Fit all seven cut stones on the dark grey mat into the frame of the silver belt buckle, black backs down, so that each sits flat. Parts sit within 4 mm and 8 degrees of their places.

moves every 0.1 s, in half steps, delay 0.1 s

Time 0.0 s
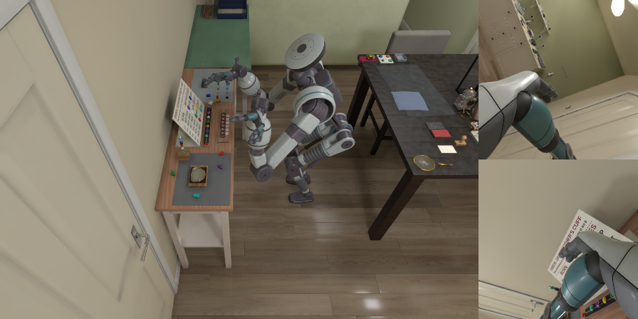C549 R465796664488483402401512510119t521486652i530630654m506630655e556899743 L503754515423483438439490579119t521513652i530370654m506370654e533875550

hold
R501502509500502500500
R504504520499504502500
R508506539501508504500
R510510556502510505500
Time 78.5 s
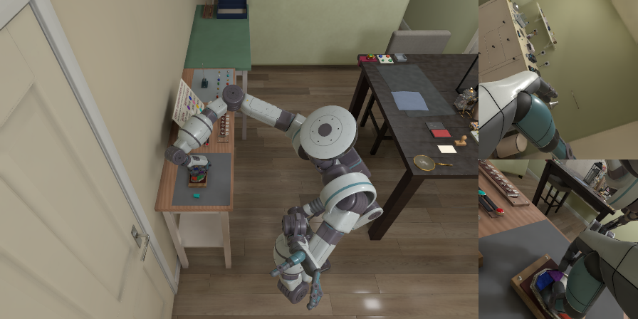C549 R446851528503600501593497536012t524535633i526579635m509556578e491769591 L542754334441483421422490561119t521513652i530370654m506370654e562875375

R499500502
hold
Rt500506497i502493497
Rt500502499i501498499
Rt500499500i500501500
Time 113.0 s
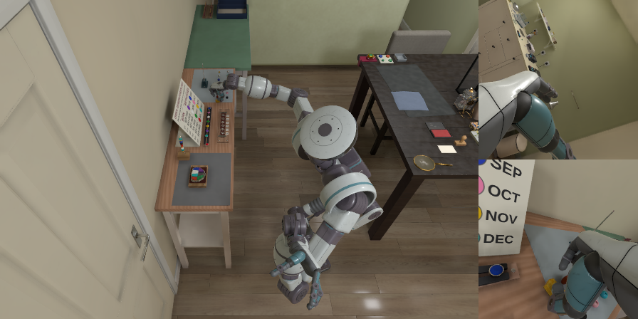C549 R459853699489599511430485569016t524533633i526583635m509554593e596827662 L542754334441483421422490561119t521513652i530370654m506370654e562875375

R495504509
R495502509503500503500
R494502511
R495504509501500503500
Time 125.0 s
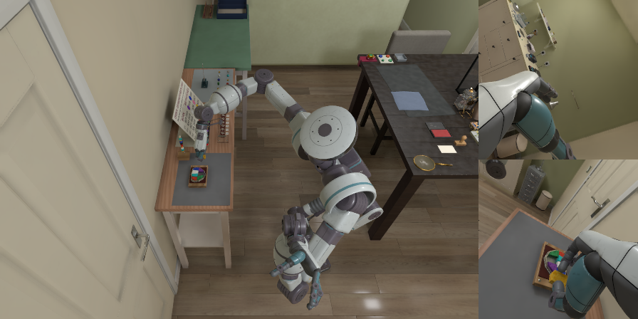C549 R447838538497600497487496401010t525536633i526578635m509556579e530780643 L542754334441483421422490561119t521513652i530370654m506370654e562874375

R494524420501474492500
R496528439499482497500
R498528463
R500524483
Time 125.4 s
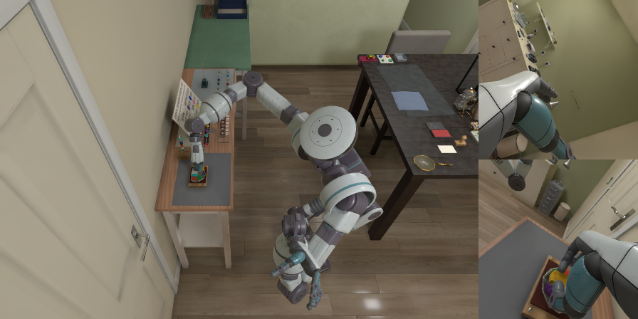C549 R446844525501600497501497400010t525536633i526578635m509556579e518778633 L542754334441483421422490561119t521513652i530370654m506370654e562874375

R500514494
R501504498500500500500
R500500500
hold
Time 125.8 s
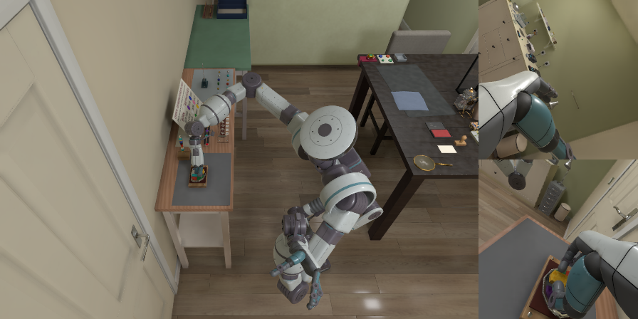C549 R446846524501600497501497400010t525536633i526578635m509556579e518778632 L542754334441483421422490561119t521513652i530370654m506370654e562875375

hold
R499502502499496502500
R497506501499492502500
R498508499
R499508497
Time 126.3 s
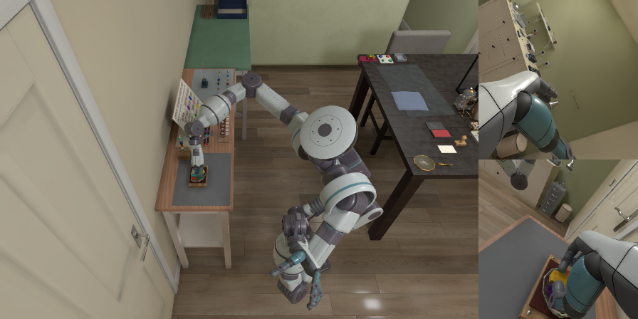C549 R446847524500600496505496400010t525536633i526578635m509556579e517779632 L542754334441483421422490561119t521513652i530370654m506370654e562875375

R500508500
R500508500
R497506501t500508497i502491496
R496504501
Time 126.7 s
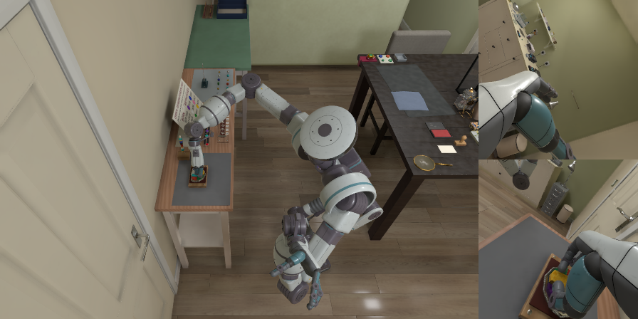C549 R446848524500600496505496400010t525536633i526578635m509556579e517779632 L542754334441483421422490561119t521513652i530370654m506370654e562875375

R496506501
R498508499
hold
R500504500
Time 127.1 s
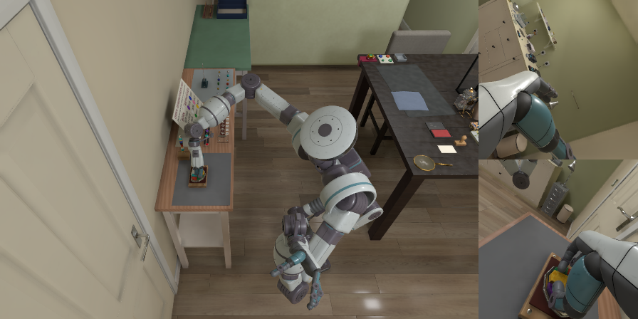C549 R445849524500600496505496400010t524536633i527577635m509556579e516779631 L542754334441483421422490561119t521513652i530370654m506370654e562875375

hold
hold
hold
Rt500504498i500496498
